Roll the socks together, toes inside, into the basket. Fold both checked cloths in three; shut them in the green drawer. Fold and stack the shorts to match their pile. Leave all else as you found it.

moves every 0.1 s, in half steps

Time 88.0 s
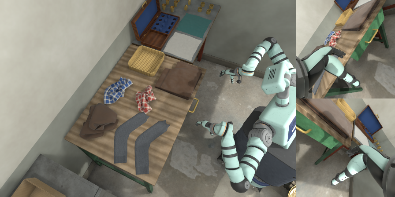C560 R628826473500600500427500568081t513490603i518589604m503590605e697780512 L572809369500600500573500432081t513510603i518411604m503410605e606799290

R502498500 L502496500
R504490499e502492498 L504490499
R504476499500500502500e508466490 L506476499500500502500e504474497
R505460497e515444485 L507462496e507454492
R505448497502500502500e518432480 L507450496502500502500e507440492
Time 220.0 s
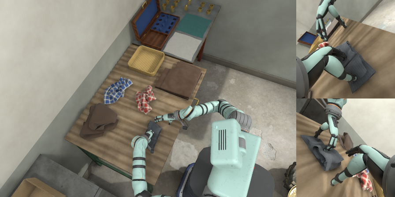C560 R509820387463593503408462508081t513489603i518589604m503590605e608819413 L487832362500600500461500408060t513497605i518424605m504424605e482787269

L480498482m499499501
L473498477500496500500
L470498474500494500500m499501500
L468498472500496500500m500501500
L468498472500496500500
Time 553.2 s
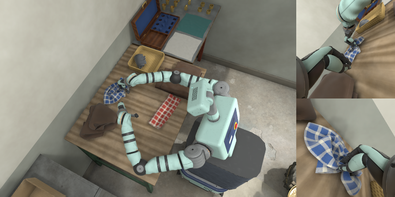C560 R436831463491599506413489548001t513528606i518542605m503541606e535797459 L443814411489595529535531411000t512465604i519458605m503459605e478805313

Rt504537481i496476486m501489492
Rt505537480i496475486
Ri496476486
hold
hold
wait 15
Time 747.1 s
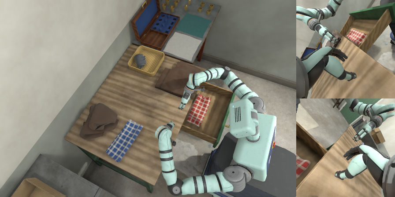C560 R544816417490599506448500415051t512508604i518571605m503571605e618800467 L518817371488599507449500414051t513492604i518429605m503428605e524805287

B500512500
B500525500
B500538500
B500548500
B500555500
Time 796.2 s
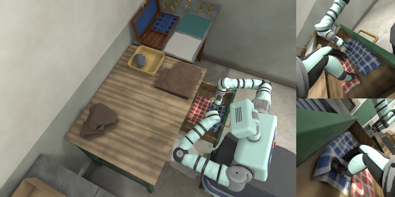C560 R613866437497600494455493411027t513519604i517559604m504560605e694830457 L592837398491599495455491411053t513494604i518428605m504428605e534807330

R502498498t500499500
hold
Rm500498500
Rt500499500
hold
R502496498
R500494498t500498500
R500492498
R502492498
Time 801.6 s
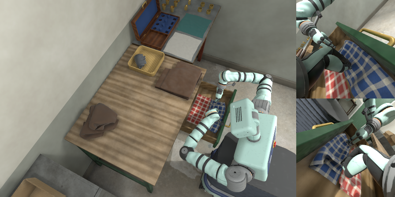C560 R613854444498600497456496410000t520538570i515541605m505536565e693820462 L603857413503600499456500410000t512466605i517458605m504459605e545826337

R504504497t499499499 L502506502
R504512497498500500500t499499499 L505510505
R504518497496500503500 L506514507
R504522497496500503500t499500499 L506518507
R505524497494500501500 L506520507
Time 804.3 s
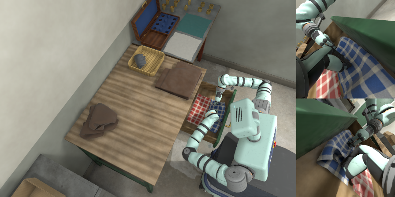C560 R614867444496600492456491411000t518537568i514540605m505537563e694829457 L604867416503600498456500410000t511460602i518463604m503461604e549832338

R503500504
R504498507
R506498509 L500498498
R506500509
R506500509
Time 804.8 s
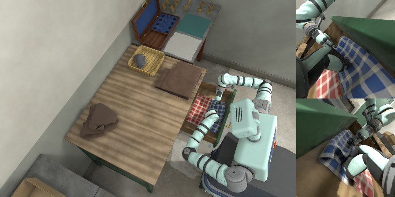C560 R615867446496600492456491411000t518537568i514541605m505537563e695829457 L604867416503600499456500410000t511460602i518463604m503461604e549832338

R508498509
R506500509
R506500509
R506500511
R506500511i500498499
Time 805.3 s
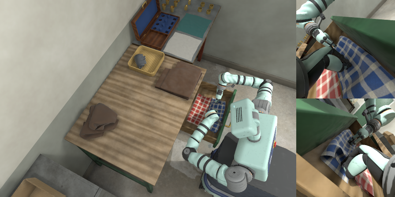C560 R616867449496600492456491411000t518537568i514542605m505537563e696828457 L604867416503600499456500410000t511460602i518463604m503461604e549832338

R506500509
R506500507i500497499
Ri500497499
R502500502i500496499
Ri501495498
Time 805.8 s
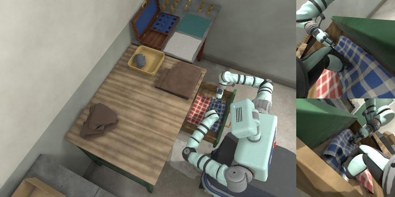C560 R617867450496600492456491411000t518537568i514542605m505537563e696827457 L604867416503600499456500410000t511460602i518463604m503461604e549832338

hold
hold
Ri500497499
Ri500496499
Ri500497499
Ri500499499
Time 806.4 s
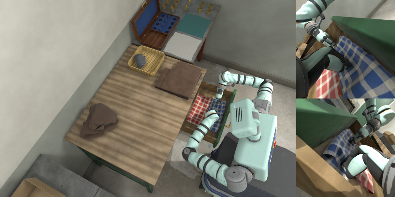C560 R617867450496600492456491411000t518537567i515538604m505537563e696827457 L604867416503600499456500410000t511460602i518463604m503461604e549832338

Ri500499499
hold
Ri500502500
hold
Ri499503501
hold
Ri500501500
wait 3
Ri499504501
R502494498 L502492498t506476486i497515491m502509495
R502482498502502498500i499505501 L501482496t504491495i499502498m500498499
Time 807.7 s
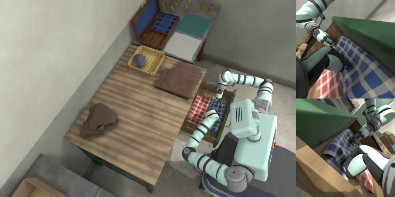C560 R617866450496600492456491411000t518537567i515539604m505537563e696827457 L604866416503600498456500410000t511459602i518462604m502461604e549832338

R501468496505502497500i499503501 L499470496t502513501i500485501m500484501
R498456492507500496500i500502501 L499460494t502523503i500477502m500478502
R498450490506500499500 L498452490500502500500t502525503i500483501m500484501
R500446490506500499500i500501500 L493448487499502504500i500486500m501489500
R500444490508500498500i500499500 L490446484497500507500
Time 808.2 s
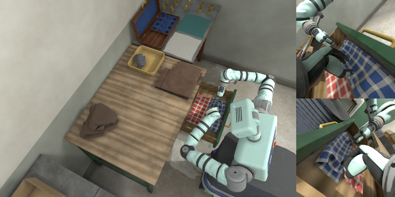C560 R617854449498600499455498411000t518537567i515540605m505537563e697819460 L603854414501600498455498411031t513483605i518439605m503439605e546825339

R498446488508500498500 L485446479497500507500i500496500
R495448485508500498500 L482446473497500507500
R494450483508500500500 L479448468497500507500
R494452483508500500500 L477452466497500507500
R496456482508500498500 L476456464497500507500
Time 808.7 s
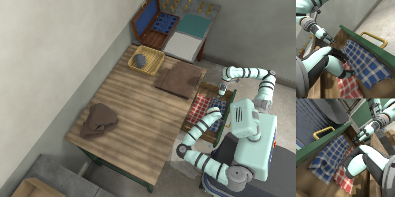C560 R615841445499600507455506411000t518537567i515540604m505537562e695809463 L597841406494600496455494411035t513485604i518437605m503437605e539812337

R497464484506500499500 L477460466
R497472486504500499500 L479470470498500502500
R498480490 L487480478498500502500
R499490494 L494488489498500502500
Le500504502
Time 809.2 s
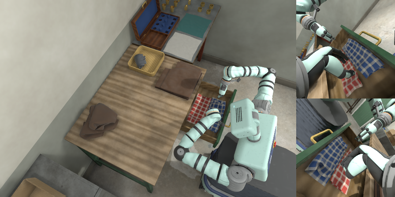C560 R614836443500600510455509411000t518537567i515540604m505537562e693805465 L593835401492600495456492411035t513485604i518437605m503437605e535806332

hold
hold
R513496495502500502500 L494492491
R525496495 L484486483500500502500
R536496495498500502500 L475480479502502502500
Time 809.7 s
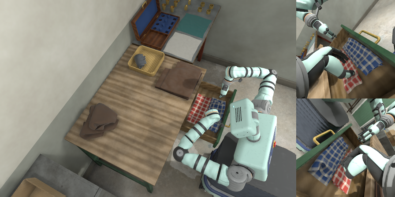C560 R618836443499599511455509411000t518537567i515540604m505537563e696807463 L590834399491599495455492411035t513485604i518437605m503437605e534805330

R544496495 L466476474502502502500
R546496496500500502500 L461476471503500504500
R548496494500500502500 L457474470
R546498494498500502500 L455474471503500504500
R542498495 L453474471
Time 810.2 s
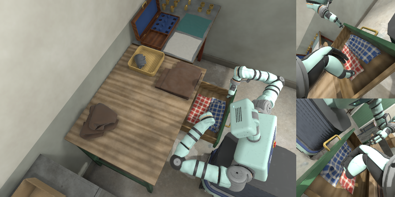C560 R630836442495599509455506411000t518537567i515540604m505537562e707813454 L578827391489599499455494411035t513485604i518437605m503437605e528802319

R538498496498498502500 L453476471500496502500
R534498497 L449476472500492502500e489496455
R532498497498500502500 L443476473500490502500
R532498497 L437476472500488500500
R532500497498500502500 L435476471498488500500
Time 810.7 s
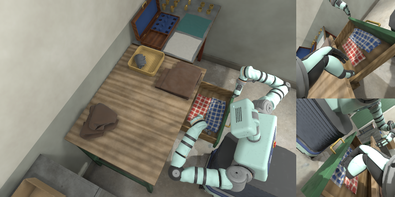C560 R638836442493599508455504411000t518537567i515540604m505537562e716816445 L564822385488599498462494408035t513485604i518437605m503437605e525800304

R531502500e515514474 L433476471498488500500
R527504501500500502500 L435478475500488500500
R522504499500500502500 L440480478500486500500
R520504498498500502500 L449482480500486502500
R518506498499500504500 L460486484500488502500
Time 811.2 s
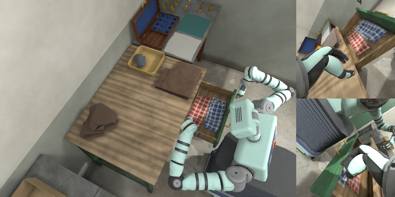C560 R646838442489599507455501411000t518537567i515540604m505537562e720820436 L546816378488599497475494404035t513485604i518437605m503437605e524796292

R512510498 L473490489500490500500
R507516496500500502500 L487494495498490500500
R505530497501498504500 L495496497
R504542497503498504500
R502540498503500504500
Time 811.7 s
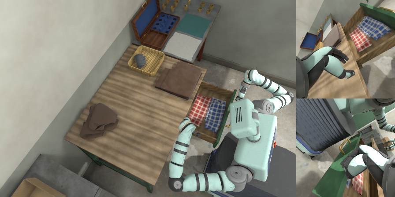C560 R647847442486599507455500411000t518537567i515540604m505537562e721827430 L543816377489599495480493402035t513485604i518437605m503437605e524795290

R502530498
R502514498
hold
hold
R492498502500500502500
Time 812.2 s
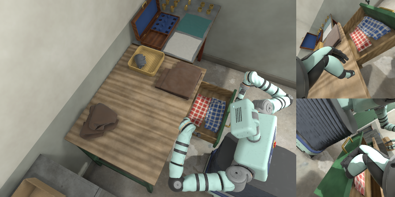C560 R647850442485599508455500411000t518537567i515540604m505537562e721830427 L543815377489599495480493402035t513485604i518437605m503437605e524795290

R483500506503500504500e481518516
R473500508503500504500e476524521
R467500509503500505500
R461500510504500507500
R455502509506500509500
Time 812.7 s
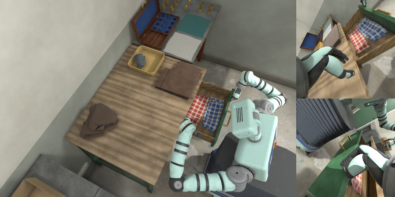C560 R638851445479597510455500411000t518537567i515537603m505536562e715835433 L543815377489599495480493402035t513485604i518437605m503437605e524795290

R453502508506500509500
R452502506506500509500i499505502
R452502506506500509500i498507502e459534519
R452502506506500509500m499501502
R452504506508500509500i499506502
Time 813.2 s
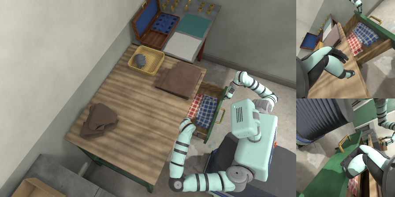C560 R625851447471595514455500411000t518537567i515538604m505536562e705842439 L543816377489599495480493402035t513485604i518437605m503437605e524795290

R452502506508500511500
R452502506506502511500i499505502m500501502
R452500506504502509500
R455498508506500509500e453526512
R455498508506500509500m501500500e451528508
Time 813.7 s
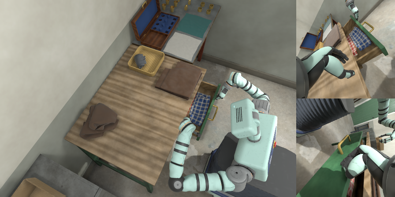C560 R613852450464591518455500411000t518537567i515540604m505537564e694849442 L543815377489599495480493402035t513485604i518437605m503437605e524795290

R455500508506500509500m501500499e453526508
R455500508506500511500
R455500509504500511500
R455500509504500511500
R455500508506500509500
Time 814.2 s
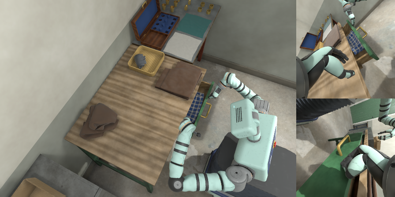C560 R599853453455586523455500411000t518537567i515539604m506537563e682855443 L543815377489599495480493402035t513485604i518437605m503437605e524795290

R455498508506500509500e448522497
R455500509506500511500
R455500509506500511500
R459500509504500509500
R463500508504500507500
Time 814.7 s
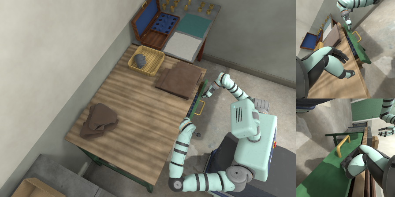C560 R586853456448581526455500411000t518537567i515539604m506537563e670859442 L543815377489599495480493402035t513485604i518437605m503437605e524795290

R469500507504500507500
R478498505503502505500
R488498501e478510494
hold
hold
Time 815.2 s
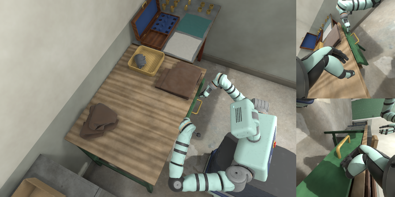C560 R582854457446579528455500411000t518537567i515539604m506537563e665862441 L543816377489599495480493402035t513485604i518437605m503437605e524795290

Ri499505501
hold
R498496500i498506501
R496496501i498507502
R494496501i498506502
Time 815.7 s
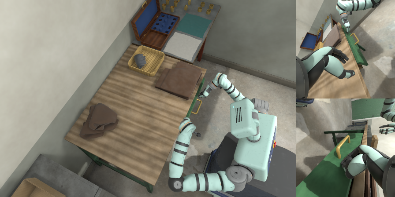C560 R582853457446579528455500411000t518537567i514541604m506537563e664862441 L543815377489599495480493402035t513485604i518437605m503437605e524795290

R493496504i499500500
R491498504i500498499
R489498504i500497499
R491498504i500496499
R491496506i500496499
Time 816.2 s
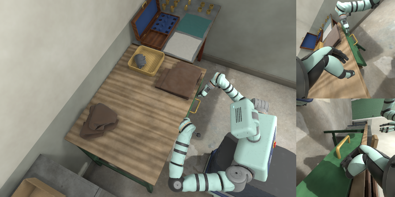C560 R579853458446579528455500411000t518537567i515539604m506537563e662861442 L543815377489599495480493402035t513485604i518437605m503437605e524795290

R491496506i500499499
R491498506i500497499
R493498506
R493498506i500498499
R491498506i501496498
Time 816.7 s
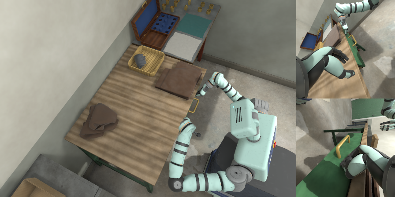C560 R576854460446579528455500411000t518537567i515535602m506537563e659861443 L543815377489599495480493402035t513485604i518437605m503437605e524795290

R493496506
R495496503i500497499
Ri500498499
R502496500m499500500
hold
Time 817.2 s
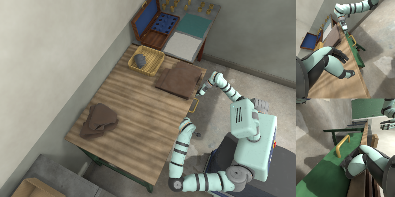C560 R575854460446579528455500411000t518537567i516532600m505537563e658860443 L543815377489599495480493402035t513485604i518437605m503437605e524795290

Ri499504502
Ri499507503
Ri498508504m500499499
hold
Ri499507503m501500500
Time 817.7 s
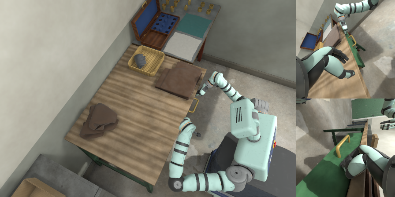C560 R576853460446579528454500411000t518537567i515535602m505536562e659860444 L543815377489599495480493402035t513485604i518437605m503437605e524795290

R511496494i499508503
R526492486500498498500i499506502
R536486478497500496500i499503501
R540478475495502495500i500501500
R530472475492510489500
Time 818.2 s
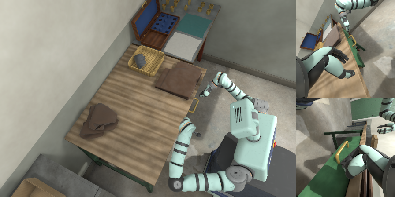C560 R583850456449582527453500412000t518537567i515540604m506537562e666858445 L543815377489599495480493402035t513485604i518437605m503437605e524795290

R518468478490520484500e511470532
R510462478488524480500i500499500e501460545
R505456476486524481500i500498500e497448554
R501450475488524482500i500499500e492438557
R499448474488524482500e486428558
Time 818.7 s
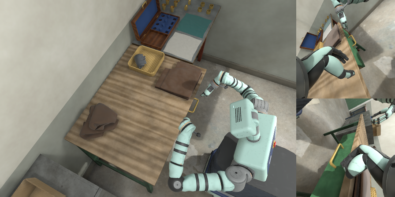C560 R585839449471592527434502425000t518537567i515539604m506537562e668845458 L543815377489599495480493402035t513485604i518437605m503437605e524795290

R494446473488524482500i500501500e479424556
R492446473488522484500
R491452477489518488500
R492464483492514491500
R496478491495508495500
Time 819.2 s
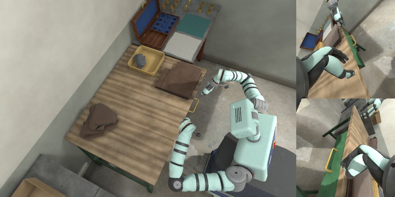C560 R584828444488597523422505438000t518537567i515538604m506537562e663825470 L543816377489599495480493402035t513485604i518437605m503437605e524795290

R501490496
Ri500501501
hold
hold
Rt500500504i499506502m499500502
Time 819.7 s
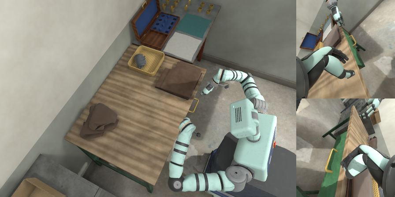C560 R584828443489597522422505438000t518537568i515539604m506537563e663824470 L543816377489599495480493402035t513485604i518437605m503437605e524795290

Rt499495521i499520504m499501514
Rt497477535i501537503m498517534
Rt495457531i502541499m498538539
Rt496460516i504531496m499546527
Rt498473501i503518496m500537509
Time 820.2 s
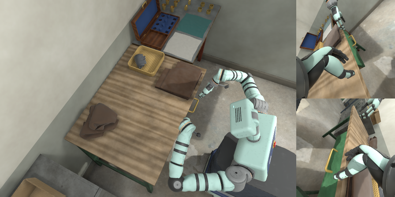C560 R584828443488597522422505438069t513498605i517583606m503575606e663824470 L543816377489599495480493402035t513485604i518437605m503437605e524795290

Rt500487497m500521500
hold
Rm500504500
R500494498t500508501i500497501m500496500 L500496498t500502500i500498500m500498500
R488486492498506498500t499514501i500491501m500490500 L493496497502494500500t500504500i500496500m500495500
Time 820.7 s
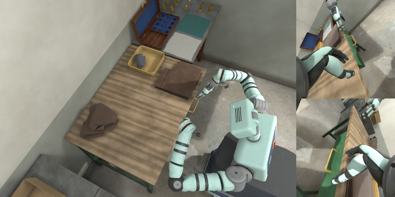C560 R583828443489597522421505438081t513494604i518587605m503587605e662824471 L543815377489599495480493402037t513485604i518436605m503436605e524795290

R476478483495512497500t499517501i500489501m500488500 L483494497502486500500t500504500
R462470475493520497500t500514500i500488500m500488500e450466513 L472490496502480498500
R453464469489526496500t500507500i500489500m500488500e437462511 L466488493504476497500
R448458466487528497500i499500500m500499500e430454509 L463488491506472499500
R446458466487530497500t500512500i500495500m500497500e427456505 L461488490506470499500
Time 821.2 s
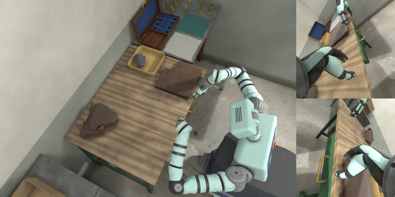C560 R571819436498599514410504457052t513509604i517574606m503573605e649812474 L534813376492600496503496400043t513489604i518433605m503432605e525793287

R446460468485532497500t500502500i500498500m500498500e426462499 L461486488504468497500
R449464470485532497500m500495500e431468494 L463486487504468497500
R453468473487532497500t500499500m500499500e436474489 L465486487506470499500
R456472475487530497500t501512498i500493499m500497499 L468486484506470499500
R458478476490528502500t500499500i500498500m500498500 L469486480504468499500
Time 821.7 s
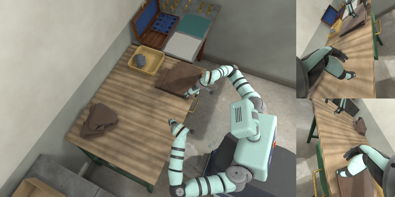C560 R558811428505600502401505485037t513518604i518567605m503568605e631802472 L524810372495600498532500405043t513489604i518433605m503432605e526790281

R461480478497528507500i500499500 L469488478506466501500
R465482479500528510500i500501500 L471486478506466501500
R467482478501526512500 L470486476506464501500
R467484480500526510500 L472486475506464501500
R470486484500526510500 L472486473504466501500
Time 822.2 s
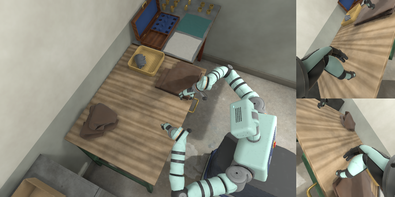C560 R547808423497600501401497511043t512512604i518568605m503567605e620796468 L515808366495600503562505422044t513489604i518433605m503432605e527786275

R475488487502524510500 L474486473505468503500
R479492488502522508500 L478488474504472501500
R484494491501516506500 L483490477504478501500
R489494494501512504500 L488492484502484502500
L496494491502490500500
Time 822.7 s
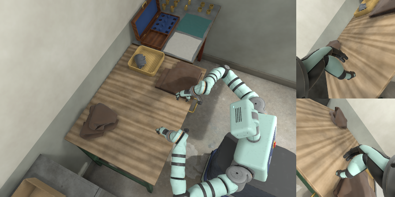C560 R542806421492600503404492528044t512511604i518568605m503567605e614793465 L509806360494600505577508437044t513489604i518433605m503432605e529783271

R502498500500502502500
hold
hold
hold
B505504500
B513510500
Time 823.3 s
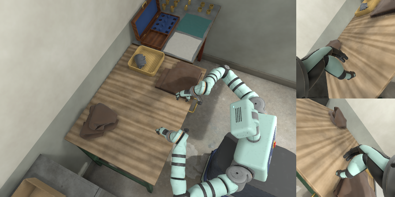C560 R542806421491600503404491528044t512511604i518568605m503567605e613793465 L509805360494600505578508438044t513489604i518433605m503432605e528783270

L496502499500500500500 B521516500
B529523500
B536529499
R499496496500500500500 B542533499
L501496496 B546536500
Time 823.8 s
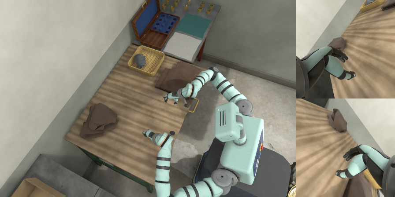C560 R520807417491600503404491528044t512511604i518568605m503567605e592793460 L487806356494600505578508438044t513489604i518433605m503432605e507783266

R502496498 B549539500
B551540499
L502496498 B551539499
B548538500
B544535500
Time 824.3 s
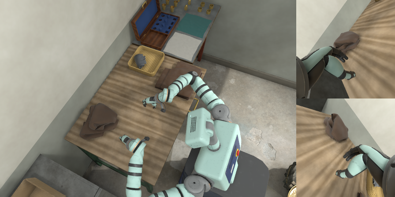C560 R485807409492600503405491528044t512511604i518568605m503567605e558793453 L452806348494600505578508438044t513489604i518433605m503432605e473783259

B540531499
B534527500
B526521500
B518514500
B509507500
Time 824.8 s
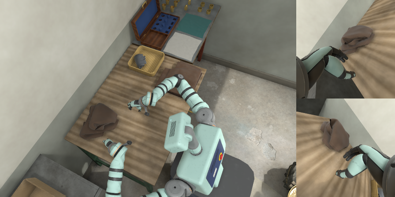C560 R464807405492600503405491528044t512511604i518568605m503567605e537793449 L431806344494600506578508438044t513489604i518433605m503432605e451783255

hold
hold
hold
hold
hold
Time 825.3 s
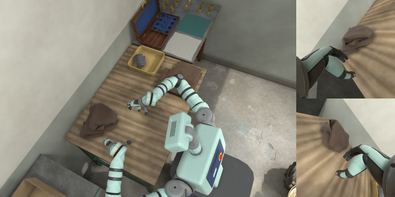C560 R464806405491600503405491528044t512511604i518568605m503567605e536793449 L431806344494600505578508438044t513489604i518433605m503432605e451783255

hold
hold
hold
hold
R500498500 L500496500
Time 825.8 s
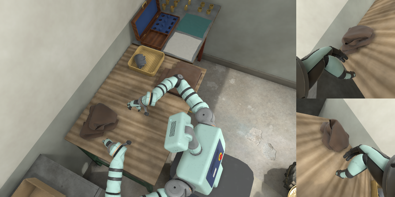C560 R464806405491600503405491528044t512511604i518568605m503567605e536793449 L431806344494600505578508438044t513489604i518433605m503432605e451783255

R495496505500498500500 L491490504
R488494513500496500500 L477484509
R479492519500496500500 L464478514500502500500
R470490525500494500500 L453474520
R463490526500492500500 L448474523500502502500
